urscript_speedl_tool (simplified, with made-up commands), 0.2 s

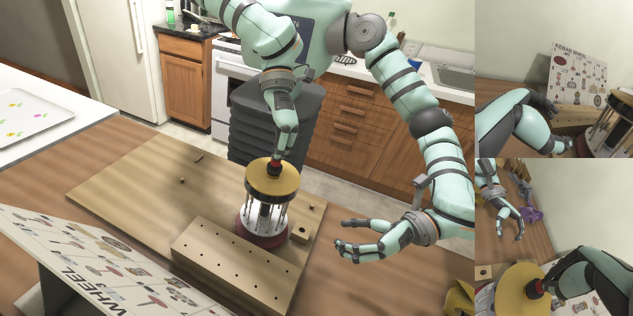R 100 292 388, -4 100 -8, 12 -7 -99, 0, tips 14 33 104, 17 45 105, 3 46 105. L 238 409 294, -78 43 45, 49 -1 87, 40, tips 12 -13 104, 18 -66 105, 3 -66 105. Base. Camera 541, 5 62 78, 100 -7 0

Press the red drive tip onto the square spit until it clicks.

right: speedl(in_tool([-0.006, 0.003, -0.021, -0.03, 0.05, -0.69]), a=5)
right: rq_move(255)
right: set_thumb([0.000, 0.000, 0.000])
right: set_index([0.000, 0.000, 0.000])
right: set_middle([0.000, 0.000, 0.000])
left: speedl(in_tool([0.000, 0.000, 0.000, 0.00, 0.00, 0.00]), a=5)
left: rq_move(129)
left: set_thumb([0.000, 0.000, 0.000])
left: set_index([0.000, 0.000, 0.000])
left: set_middle([0.000, 0.000, 0.000])
set_base([0.000, 0.000, 0.00])
